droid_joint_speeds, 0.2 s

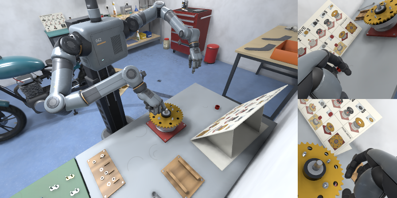R joints 31 48 -42 124 26 -83 56, 549 -119 170, 1 -1 -100, 99 11 1, 10, tips 17 28 108, 26 64 109, 6 43 75, -13 40 67. L joints 35 103 -47 118 109 -36 -20, 517 348 183, 0 -1 -100, -76 65 0, 36, tips 17 -10 124, 27 -82 125, 6 -44 75, -13 -40 67. Torso joints 733. Base. Camera 850 -486 668, -51 56 -66, 77 63 -6

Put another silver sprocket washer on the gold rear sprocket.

[-0.63, 0.69, 0.49, 0.30, 0.59, 0.79, -0.87, 0.90, 0.000, 0.000, 0.000, 0.000, 0.000, 0.000, 0.000, 0.000, 0.000, 0.000, 0.000, 0.000, 0.00, -0.01, 0.00, -0.02, 0.02, -0.01, -0.03, 0.63, 0.000, 0.000, 0.000, 0.000, 0.000, 0.000, 0.000, 0.000, 0.000, 0.000, 0.000, 0.000, 0.000, 0.000, 0.000, 0.00]
